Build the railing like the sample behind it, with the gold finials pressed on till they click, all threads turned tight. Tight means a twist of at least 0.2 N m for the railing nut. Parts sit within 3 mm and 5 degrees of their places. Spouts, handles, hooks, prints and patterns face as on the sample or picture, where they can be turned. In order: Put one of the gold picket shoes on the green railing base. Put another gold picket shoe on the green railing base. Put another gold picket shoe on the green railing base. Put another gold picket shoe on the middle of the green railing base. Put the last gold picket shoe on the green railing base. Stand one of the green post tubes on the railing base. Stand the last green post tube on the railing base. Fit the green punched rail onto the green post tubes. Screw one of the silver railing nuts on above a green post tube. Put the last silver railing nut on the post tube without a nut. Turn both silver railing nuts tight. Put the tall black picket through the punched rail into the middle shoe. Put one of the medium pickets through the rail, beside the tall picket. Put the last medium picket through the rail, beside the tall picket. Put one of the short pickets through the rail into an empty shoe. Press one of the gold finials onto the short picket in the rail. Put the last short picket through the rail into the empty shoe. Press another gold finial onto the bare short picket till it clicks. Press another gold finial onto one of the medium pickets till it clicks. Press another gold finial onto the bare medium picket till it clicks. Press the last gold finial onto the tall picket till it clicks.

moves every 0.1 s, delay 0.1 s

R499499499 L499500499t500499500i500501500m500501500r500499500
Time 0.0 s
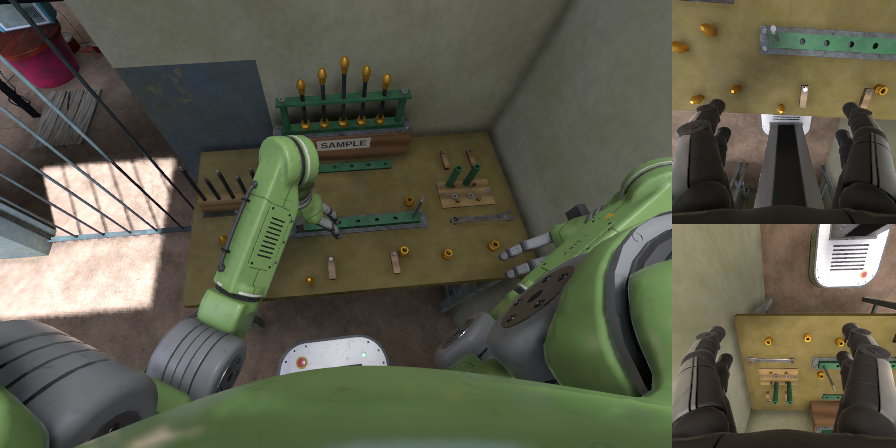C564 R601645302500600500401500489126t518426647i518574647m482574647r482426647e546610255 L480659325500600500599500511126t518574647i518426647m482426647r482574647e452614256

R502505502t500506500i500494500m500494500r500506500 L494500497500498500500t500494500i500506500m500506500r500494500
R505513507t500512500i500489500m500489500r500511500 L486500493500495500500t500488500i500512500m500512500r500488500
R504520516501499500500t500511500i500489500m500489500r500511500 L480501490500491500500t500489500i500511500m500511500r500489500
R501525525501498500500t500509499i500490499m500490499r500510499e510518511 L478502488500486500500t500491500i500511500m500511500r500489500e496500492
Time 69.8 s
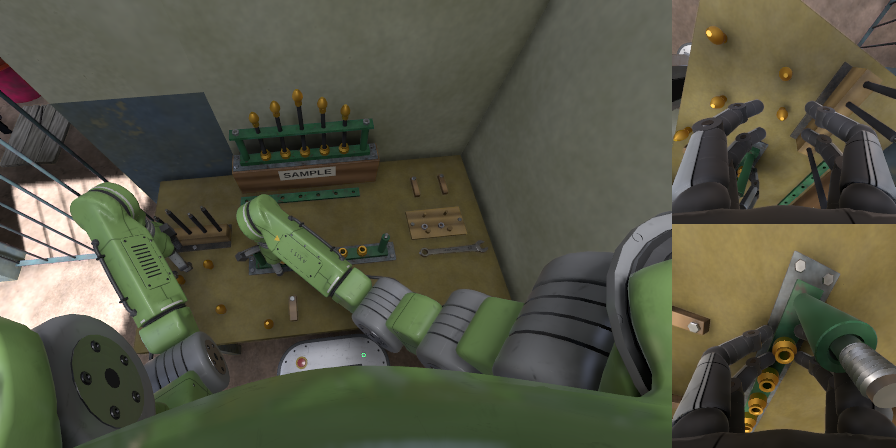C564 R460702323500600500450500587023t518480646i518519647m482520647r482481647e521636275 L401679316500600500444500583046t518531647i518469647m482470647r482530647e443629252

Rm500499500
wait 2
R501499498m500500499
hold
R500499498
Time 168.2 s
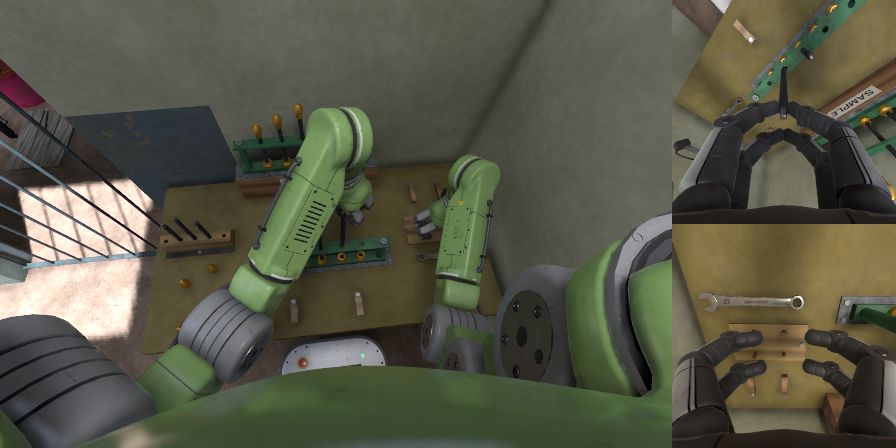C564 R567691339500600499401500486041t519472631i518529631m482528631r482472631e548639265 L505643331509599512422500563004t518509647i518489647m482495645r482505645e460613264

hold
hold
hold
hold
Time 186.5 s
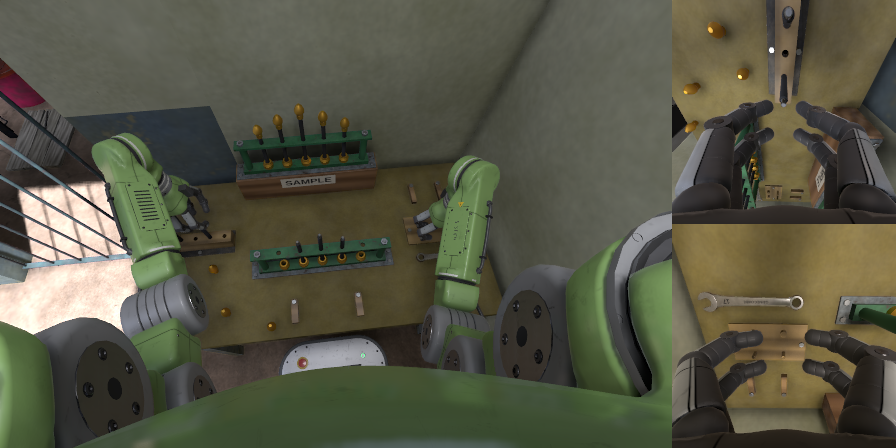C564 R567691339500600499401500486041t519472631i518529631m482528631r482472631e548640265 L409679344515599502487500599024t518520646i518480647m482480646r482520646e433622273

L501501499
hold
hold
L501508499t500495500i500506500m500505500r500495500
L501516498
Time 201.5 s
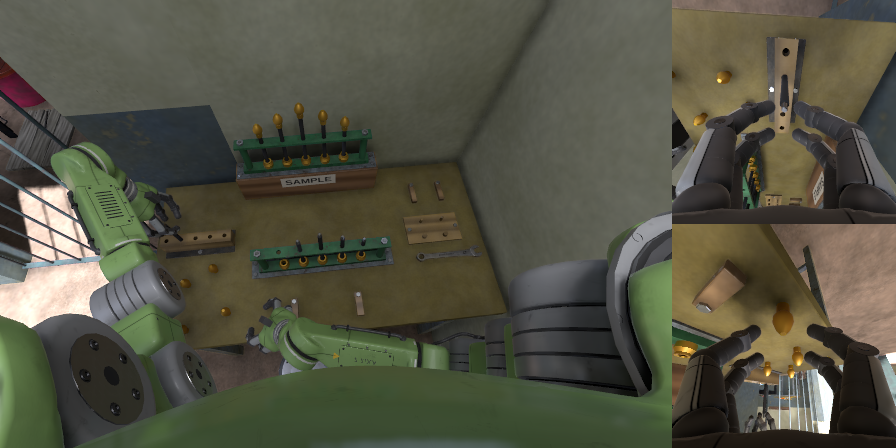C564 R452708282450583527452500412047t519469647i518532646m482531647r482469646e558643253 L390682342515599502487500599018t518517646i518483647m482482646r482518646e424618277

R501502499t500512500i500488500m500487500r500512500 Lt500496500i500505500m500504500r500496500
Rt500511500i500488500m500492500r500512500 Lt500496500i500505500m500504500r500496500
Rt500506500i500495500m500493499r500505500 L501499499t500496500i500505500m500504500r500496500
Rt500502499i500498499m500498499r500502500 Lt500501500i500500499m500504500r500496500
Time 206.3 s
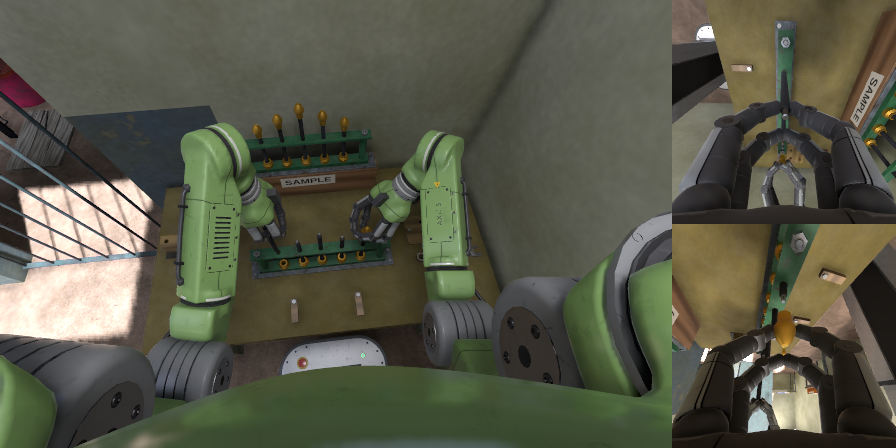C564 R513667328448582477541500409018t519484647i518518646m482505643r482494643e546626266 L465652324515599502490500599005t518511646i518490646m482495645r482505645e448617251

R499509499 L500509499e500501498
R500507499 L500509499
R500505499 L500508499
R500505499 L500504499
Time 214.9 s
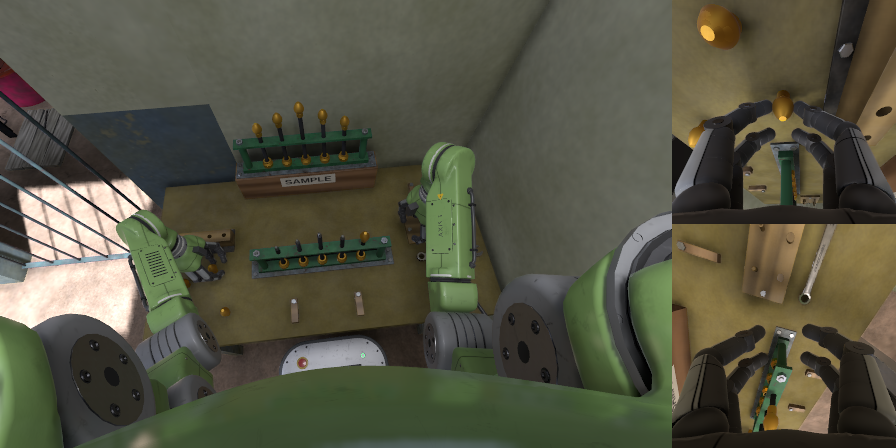C564 R550679338499600499541500409041t518472647i518528646m482528646r482472646e546628262 L413711321530596500503500600021t518517647i518480647m482484646r482516646e437632259

L501490499t500490495i500515493m500509495r500490495
L502480500t500484493i500520491m500514492r500484492
L505468503500499500500m500512494r500488494e503491497
Re500498500 L510460506500498500500t500484494i500521492m500509497r500491497e504488498
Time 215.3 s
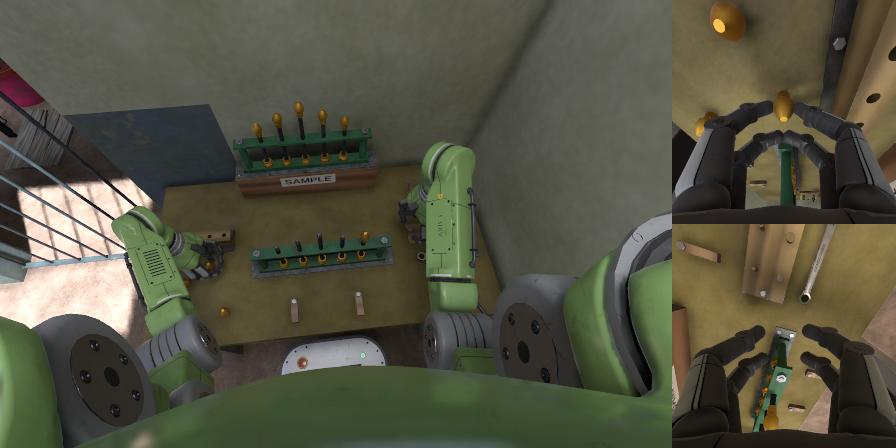C564 R550680338499600499541500409041t518472647i518528646m482528646r482472646e546628262 L414705321530596500502500600019t518517646i518481646m482494641r482506641e438631258

Re500501500 L518458512500498500500e505488500
L526461516500498500500
L532466520500497500500
L536470521500497499500
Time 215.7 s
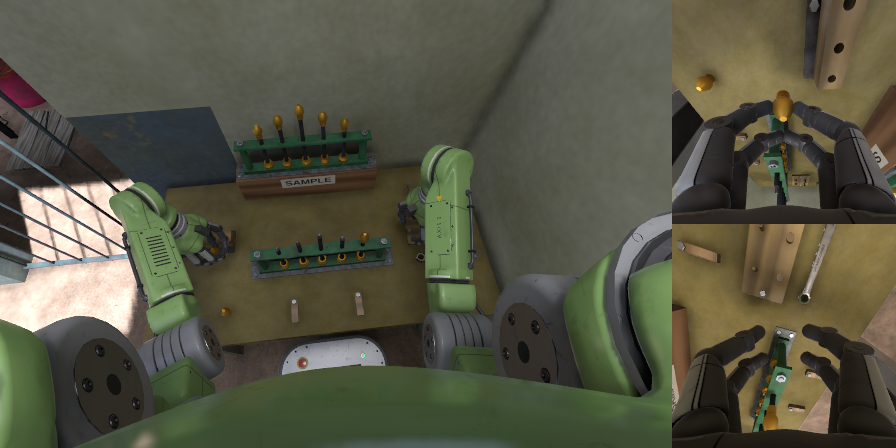C564 R550681338499600499541500409041t518472647i518528646m482528646r482472646e546630262 L423689327529596501499499600019t518516647i518481646m482494642r482506642e440628258

L539471517500498499500
L541471510500498499500
L543472500500497499500
L543472492500497499500
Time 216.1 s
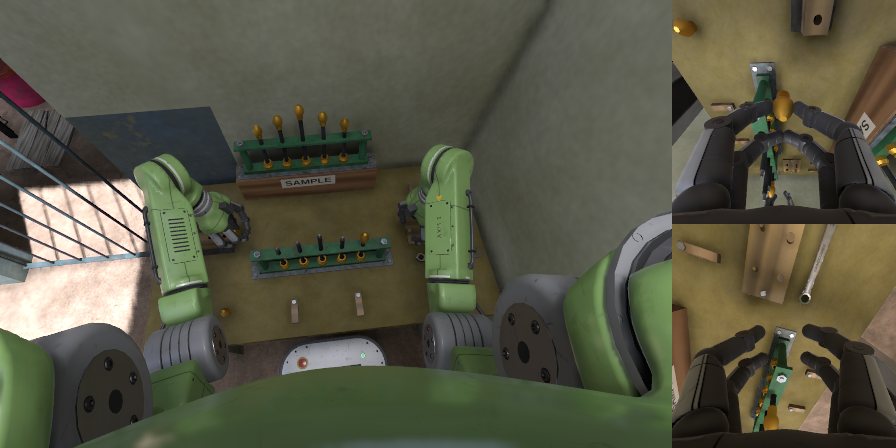C564 R550681338499600499541500409041t518472647i518528646m482528646r482472646e546630261 L441677333529596502495499600019t518516647i518481646m482494642r482506642e443626258

L541473486500498499500
L538475482500498499500
L533480483500498499500
L527487486
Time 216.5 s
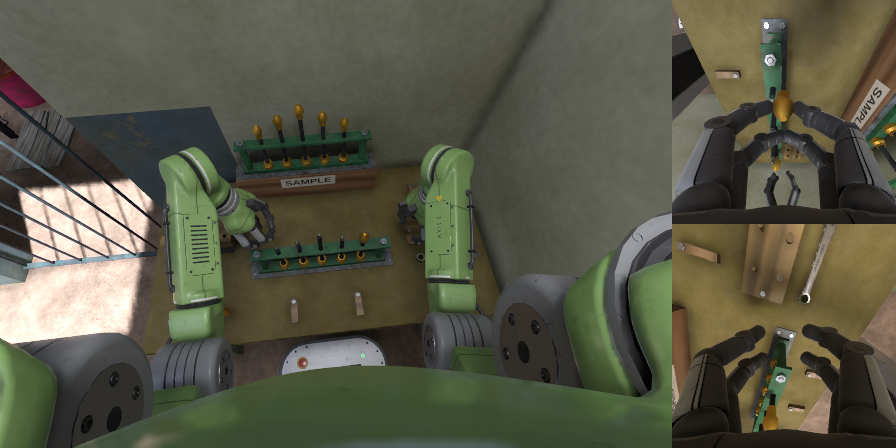C564 R550681338499600499541500409041t518472647i518528646m482528646r482472646e546630262 L458665328529596504491499600019t518516647i518481646m482494642r482506642e446624252

L517500491499499499500
L508511495
L503510498
L500506498
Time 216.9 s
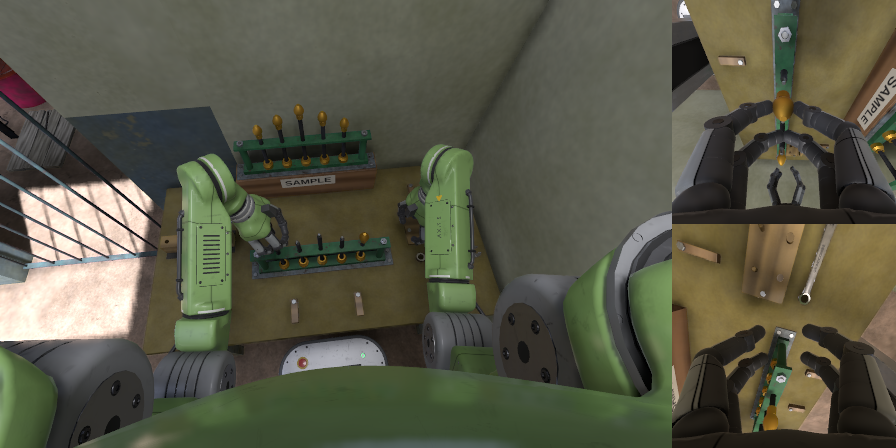C564 R550681338499600499541500409041t518472647i518528646m482528646r482472646e546630262 L464666324529596503489500599019t518516647i518481646m482494642r482506642e447625248

hold
hold
hold
hold
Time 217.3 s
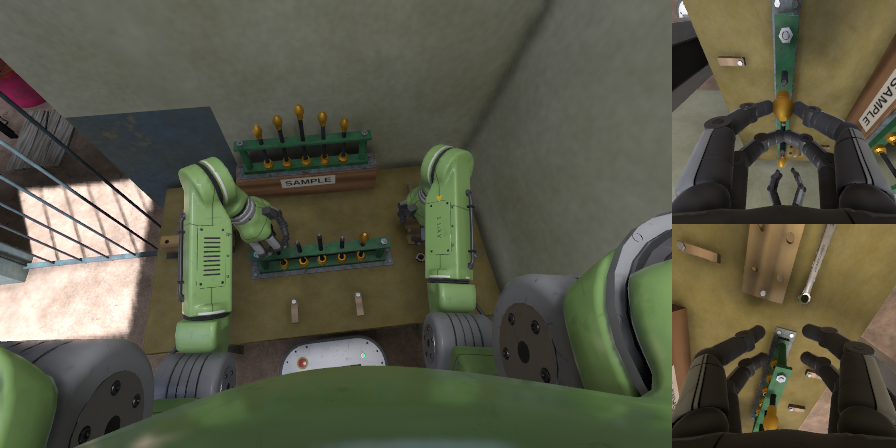C564 R550681338499600499541500409041t518472647i518528646m482528646r482472646e546630262 L464667324530595503489500599019t518516647i518481646m482494642r482506642e447626247

L500506500501500500500
L501512500502500500500
L501512499
L500509499
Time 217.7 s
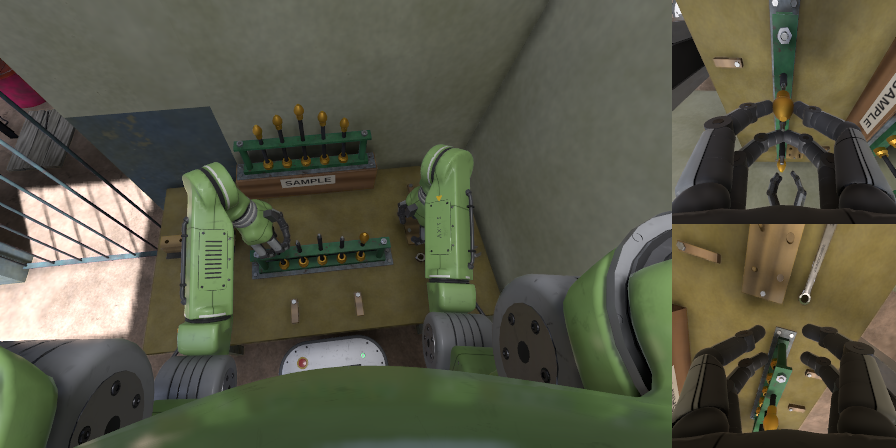C564 R550681338499600499541500409041t518472647i518528646m482528646r482472646e546630262 L465671324530595504489499599019t518516647i518481646m482494642r482506642e447627247

L500507499
L499506499
L500505499
L500505499
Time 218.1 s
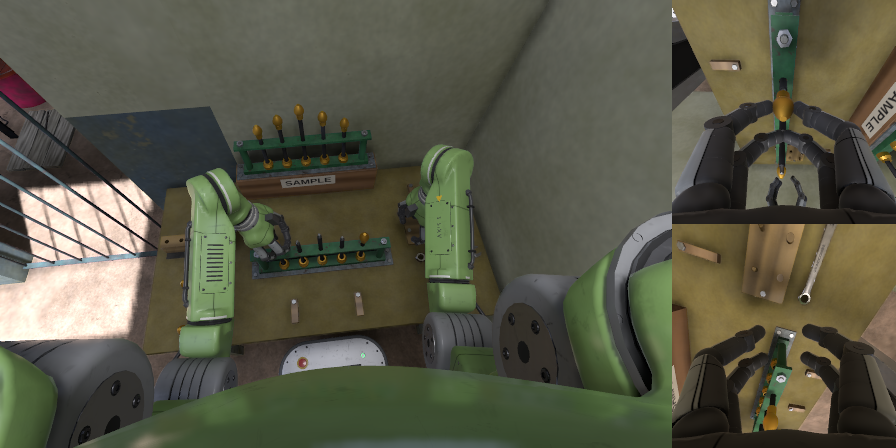C564 R550681338499600499541500409041t518472647i518528646m482528646r482472646e546630262 L465674324530595505489498599019t518516647i518481646m482494642r482506642e447629246

hold
hold
hold
hold
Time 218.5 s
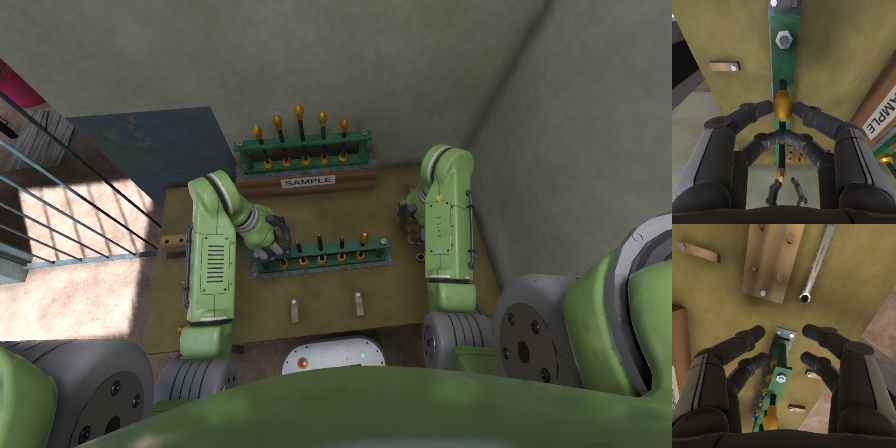C564 R550681338499600499541500409041t518472647i518528646m482528646r482472646e546630262 L465675324530595505489498599019t518516647i518481646m482494642r482506642e447629246

L500500499
L500502499t501476488i500533484m500518489r500481489
L500504499t501468481i500543473m500529480r500471479
L500505499t500468481i500544473m500529480r500471479
L500506499t500467481i500545472m500530480r500470479
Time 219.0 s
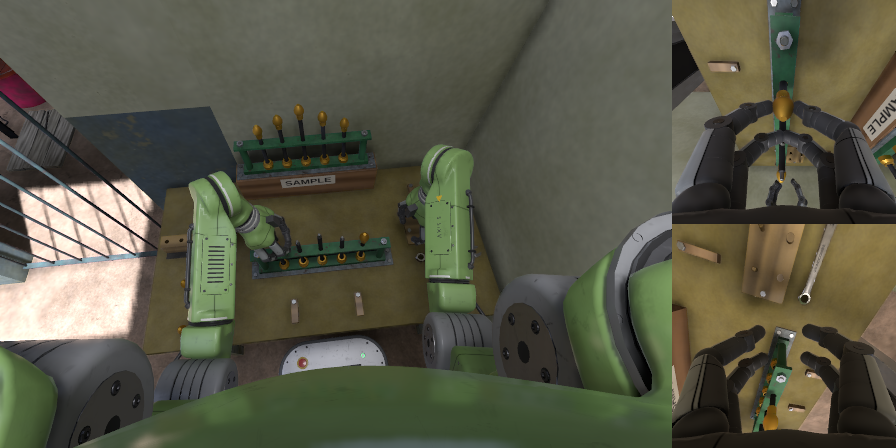C564 R550681338499600499541500409041t518472647i518528646m482528646r482472646e546630262 L465676325530595505489498599018t519515646i518481646m482495641r482505642e447629245

L500510499
L500515498
L500518497
L500520497499500500500
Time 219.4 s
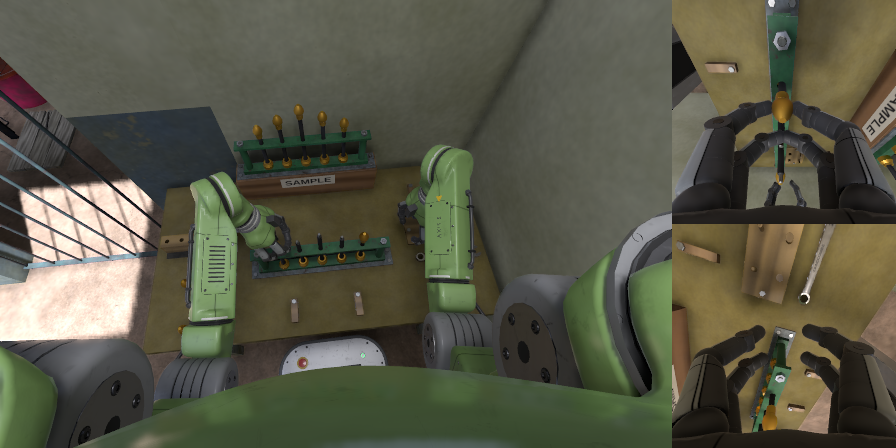C564 R550681338499600500541500409041t518472647i518528646m482528646r482472646e546630263 L464677326529595506489497599017t518514645i518482645m482495641r482505642e447630247

L500520497
hold
L500519497
hold
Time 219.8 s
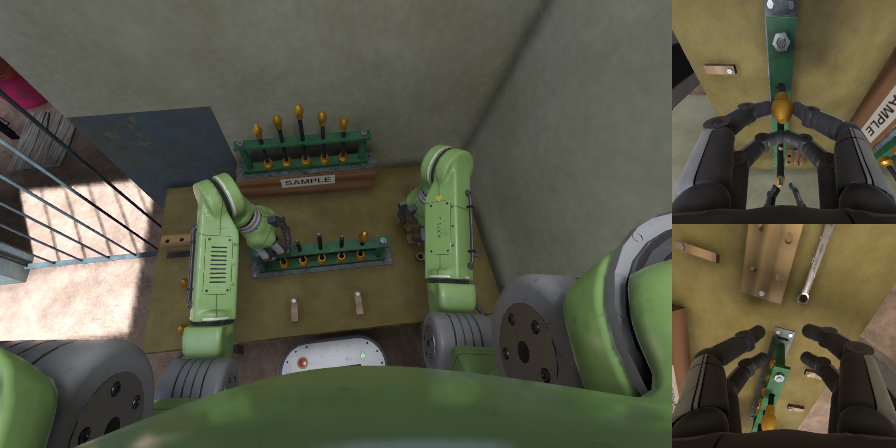C564 R549681338499600500541500409041t518472647i518528646m482528646r482472646e545630263 L464678327528596507489496599016t518514645i518481644m482495641r482505642e447630247

L500518497t500476488i500536483m500523485r500477485
L500513497t500491497i500514497m500509496r500491496
L500507497t500501500i500501501m500500501r500500501
R499500502 L500503497t500501500i500500501m500499500r500501500
L500499498t500501500i500499500m500499499r500501499
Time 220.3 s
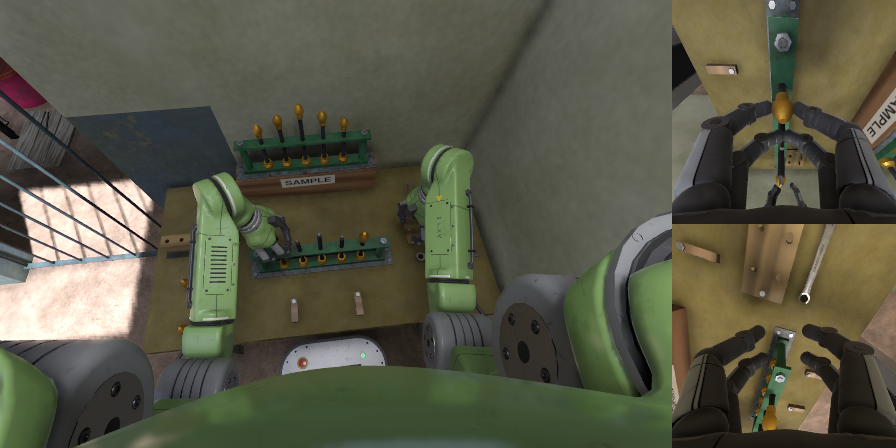C564 R550681338499600500541500409041t518472647i518528646m482528646r482472646e546630262 L464678325528596505489498599020t518516645i518480645m482494643r482506643e447630246

L500496499t500501500i500499500m500499499r500501499
L500496498t500505500i500495500m500492501r500507501
L500495498t501513500i500487500m500482503r500518503
L500494499t501517501i500482501m500476504r500524504
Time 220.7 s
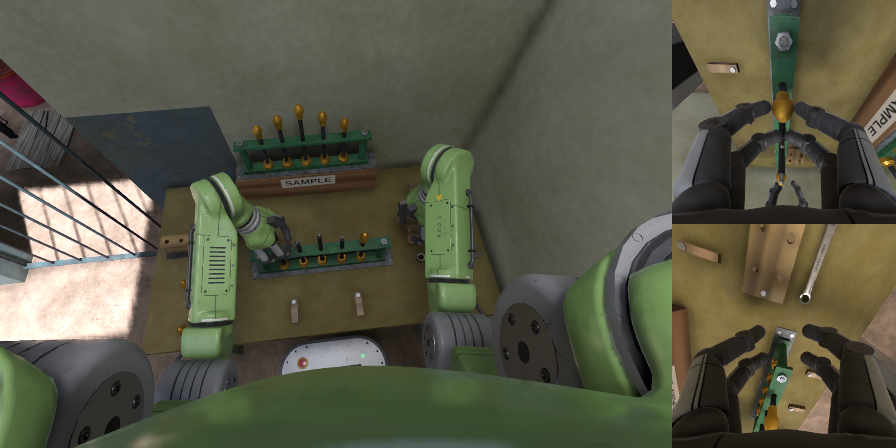C564 R550681338499600499541500409041t518472647i518528646m482528646r482472646e546630262 L465677324529596505489498599028t518520646i518476645m482489643r482511643e447630245

L497490499t500513501i500487501m500480503r500520503
L492487498i500495500r500513501
L482495497i500501500m500494500
L471506496m500497500r500503500
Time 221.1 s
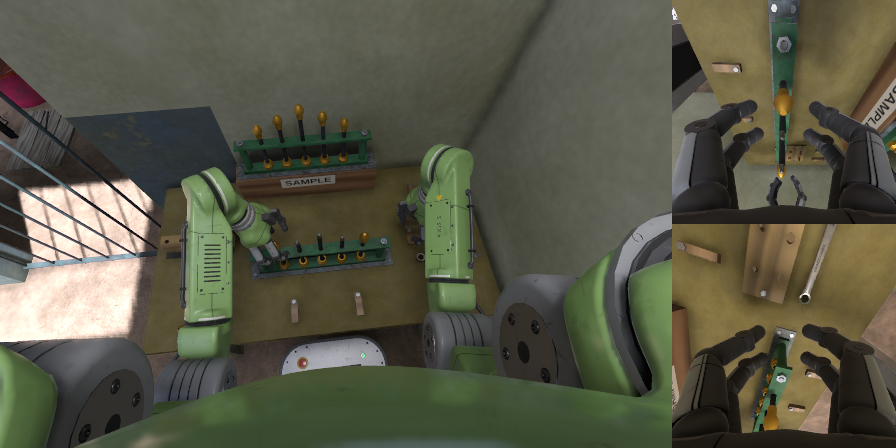C564 R550681338499600499541500409041t518472647i518528646m482528646r482472646e546630262 L462672324529596505489498599057t518535647i518462646m482466646r482534646e447628246

L461514497
L454518499
L451520499
L452521496499499501500
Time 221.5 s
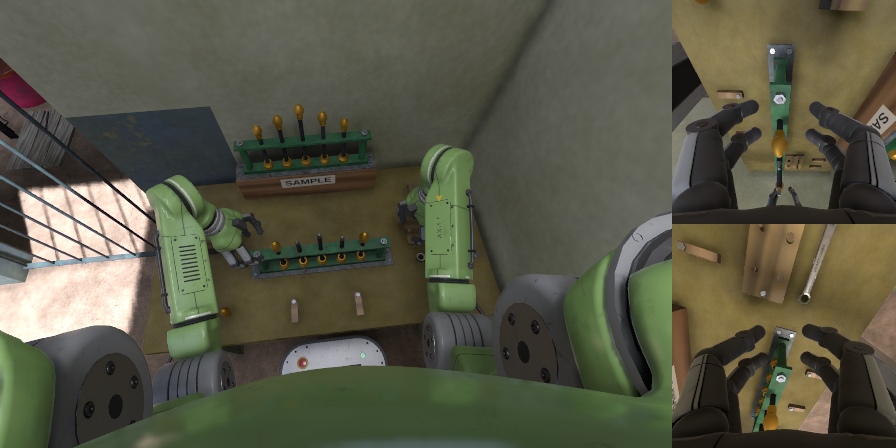C564 R550681338499600499541500409041t518472647i518528646m482528646r482472646e546630262 L444679324530595505489498599056t518536647i518464646m482465646r482535646e447629247

L452520492
L452520488
L453520485
L453519483
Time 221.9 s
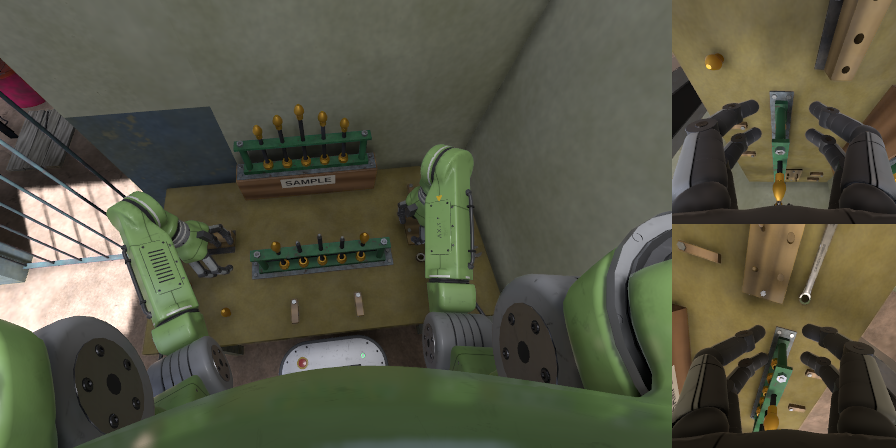C564 R550681338499600499541500409041t518472647i518528646m482528646r482472646e546630262 L423688320530595504488499599056t518536647i518464646m482465646r482535646e444629250

L453520482
L454520482500499501500
L459520484499499501500
L466520487
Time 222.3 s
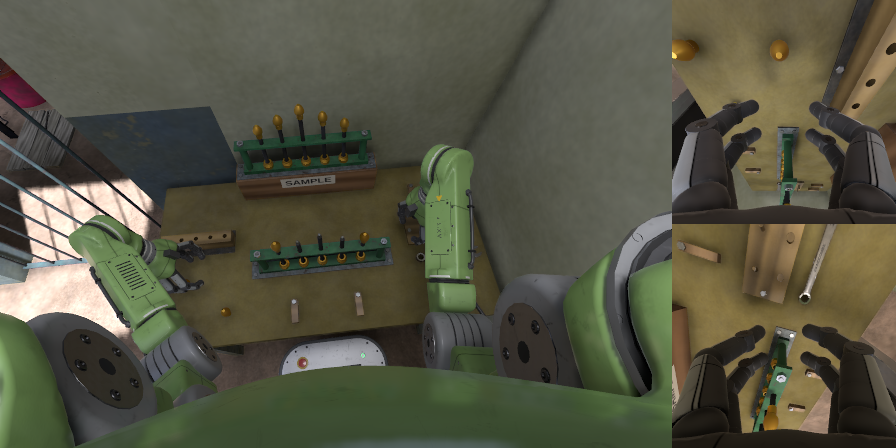C564 R550681338499600499541500409041t518472647i518528646m482528646r482472646e546630262 L403697313530595505488499599056t518536647i518464646m482465646r482535646e438630254

L479519493
L492516497
L499510499
L501505499
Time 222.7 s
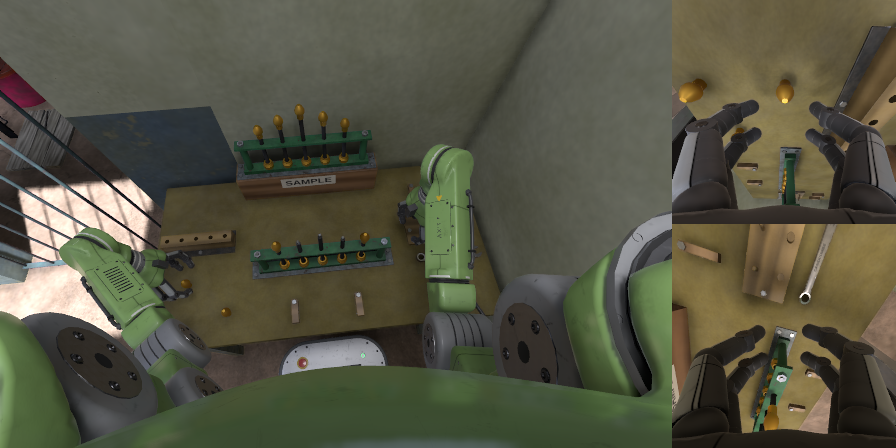C564 R550681338499600499541500409041t518472647i518528646m482528646r482472646e546630262 L395705310530595504488500599056t518536647i518464646m482465646r482535646e433631257

hold
hold
hold
L502511500t500494500i500505500m500505500r500495500
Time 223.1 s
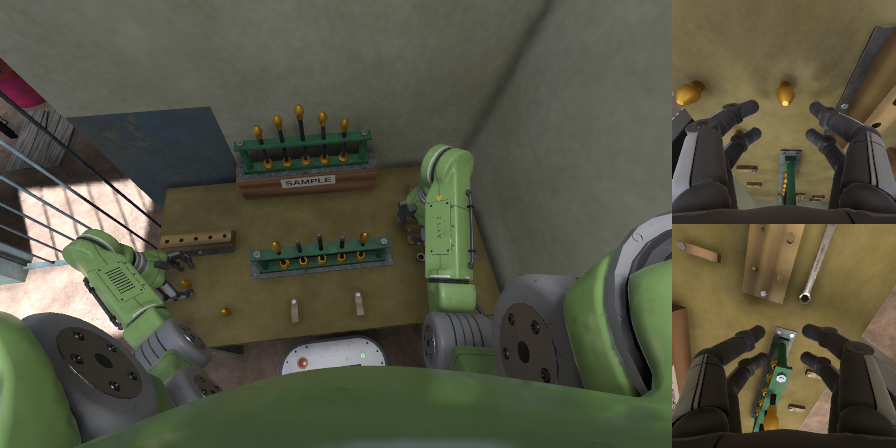C564 R550681338499600499541500409041t518472647i518528646m482528646r482472646e546630262 L395706310529596504488500599056t518536647i518464646m482465646r482535646e433631257

L503521501t500489500i500511500m500511500r500489500
L502517501t500488500i500512500m500512500r500488500
L501507500t500488500i500512500m500512500r500488500
L501501499t500488500i500511500m500512500r500488500
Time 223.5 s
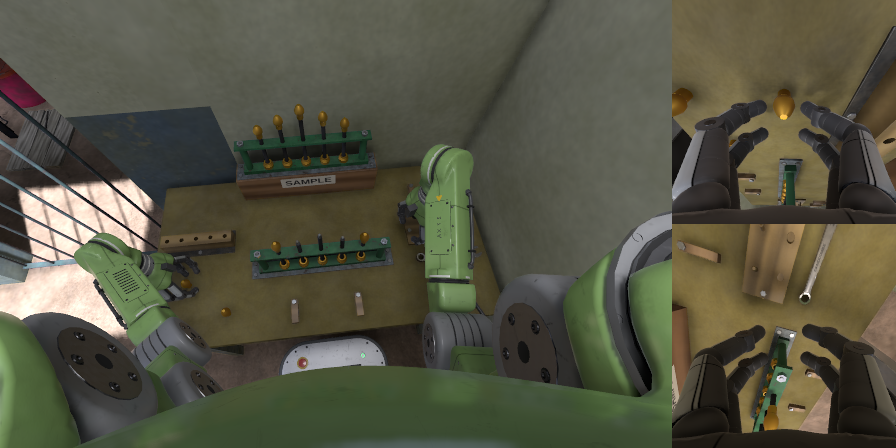C564 R550681338499600499541500409041t518472647i518528646m482528646r482472646e546630262 L396712311529596504488500599034t518524647i518474646m482475646r482525646e432633258

Lt500492500i500511500m500511500r500489500
Lt500494500i500505500m500505500r500495500
L500498499t500498499i500502499m500502500
L501490500t500492497i500509496m500507497r500493497
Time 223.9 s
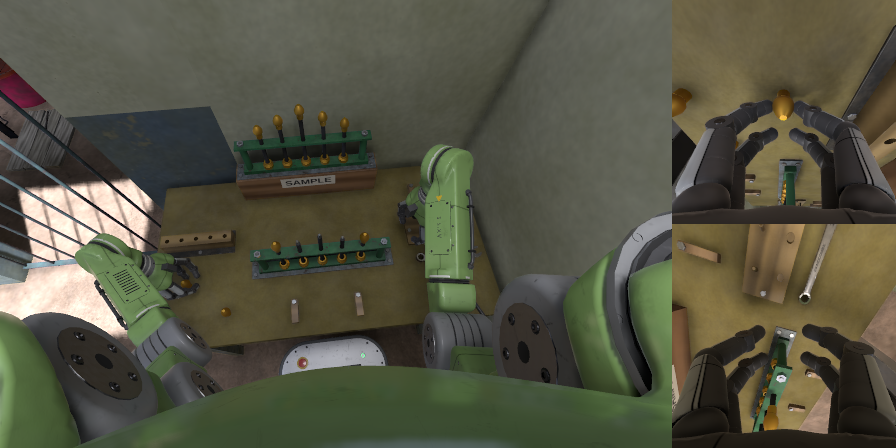C564 R550681338499600499541500409041t518472647i518528646m482528646r482472646e546630262 L396712311529596504488500599021t518517648i518480647m482485647r482515647e432633258

L503479501t500487494i500519492m500514493r500485493
L510468505t500483493i500524490m500519491r500481491
L518462509m500513494r500487494
L529464515
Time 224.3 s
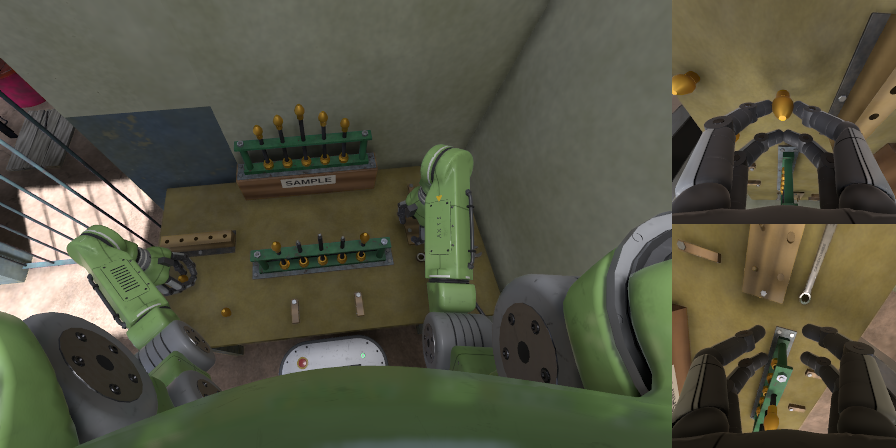C564 R550681338500600499541500409041t518472647i518528646m482528646r482472646e546630262 L399702312529596504487500599018t518515647i518481646m482494642r482506643e435632256

L537469521
L541473523
L542475523
L543474521500501499500
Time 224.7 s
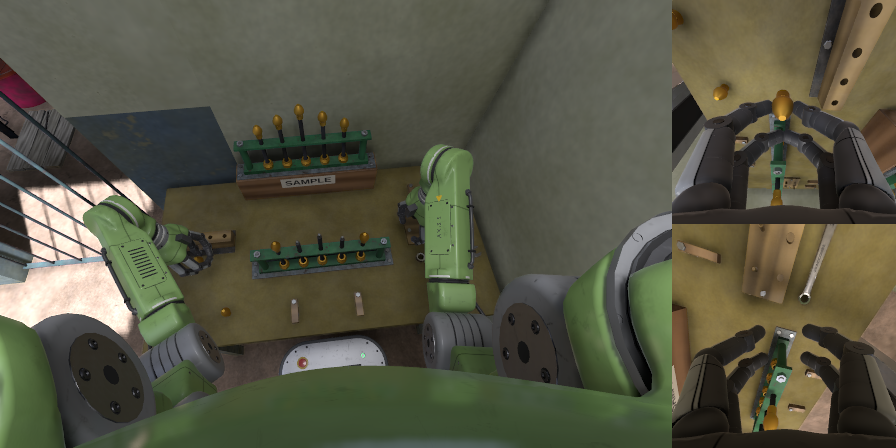C564 R550681338499600499541500409041t518472647i518528646m482528646r482472646e546630262 L415689322528596504488500599018t518515647i518481646m482494643r482506643e439629255

L544473519
L546472516
L546472512
L547473507
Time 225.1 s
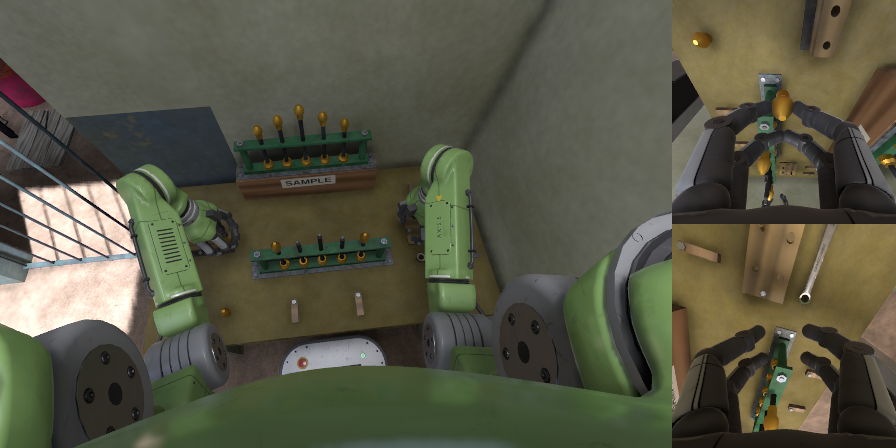C564 R550681338499600499541500409041t518472647i518528646m482528646r482472646e546630262 L434677329528596503488500599018t518515647i518481646m482494643r482506643e443628255

L548473504500501499500
L548474499
L548475495
L547476492
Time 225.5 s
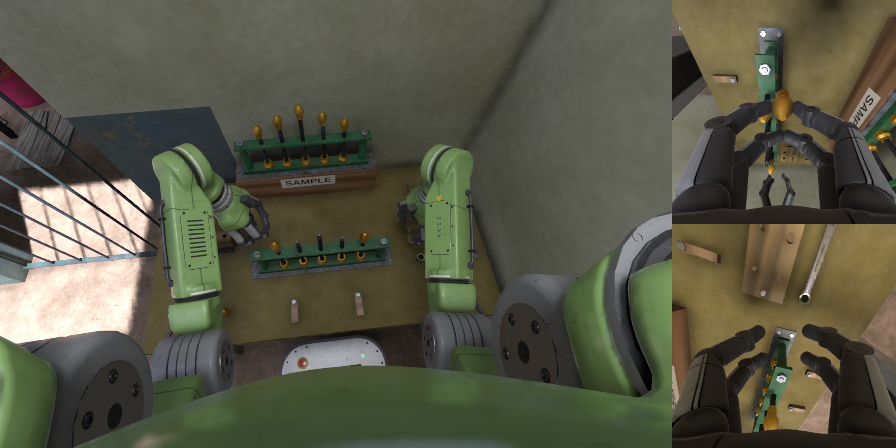C564 R550681338499600499541500409041t518472647i518528646m482528646r482472646e546630262 L455666330528596503489500599018t518515647i518481646m482494643r482506643e446626255

L546477490
L541482489
L534487491500501499500
L521500495
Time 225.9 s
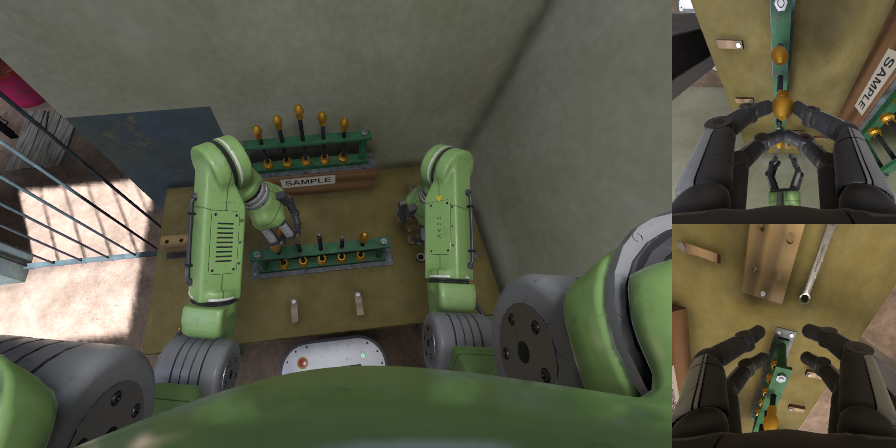C564 R550681338499600499541500409041t518472647i518528646m482528646r482472646e546630262 L474657326528596503489500599018t518515647i518481646m482494643r482506643e448625253

L510511498
L503511499
L500506499
hold
